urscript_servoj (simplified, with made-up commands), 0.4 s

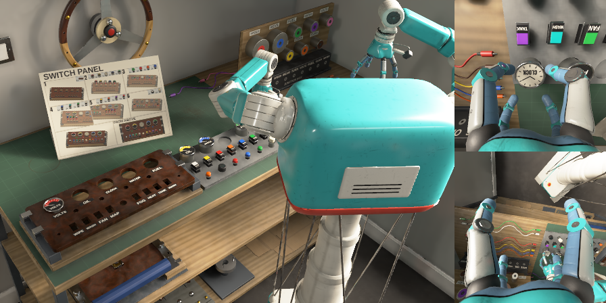R joints 81 48 -47 112 100 -111 -8, 387 -160 333, 0 0 -100, 0 100 0, 126, tips 0 -73 123, 72 0 123, 0 72 123, -72 0 123. L joints 59 24 -44 63 56 -96 29, 557 176 78, 0 0 -100, -99 17 0, 66, tips 0 40 123, 40 0 123, 0 -40 123, -40 0 123. Torso joints 538. Base. Camera -996 509 1111, 78 -11 -62, -9 -99 6
right: servoj([1.4151, 0.8381, -0.8261, 1.9503, 1.7483, -1.9392, -0.1413])
right: rq_move(0)
right: set_thumb([0.000, -0.073, 0.123])
right: set_index([0.072, 0.000, 0.123])
right: set_middle([0.000, 0.072, 0.123])
right: set_ring([-0.072, 0.000, 0.123])
left: servoj([1.0309, 0.4161, -0.7709, 1.0987, 0.9688, -1.6684, 0.5024])
left: rq_move(121)
left: set_thumb([0.000, 0.040, 0.123])
left: set_index([0.040, 0.000, 0.123])
left: set_middle([0.000, -0.040, 0.123])
left: set_ring([-0.040, 0.000, 0.123])
set_torso([0.538])
set_base([0.000, 0.000, 0.0000])

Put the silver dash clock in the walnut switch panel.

left: servoj([1.0264, 0.4180, -0.7706, 1.1037, 0.9662, -1.6629, 0.5035])
left: rq_move(120)
left: set_middle([0.000, -0.040, 0.124])
left: set_ring([-0.039, 0.000, 0.123])
set_base([0.000, 0.000, 0.0005])
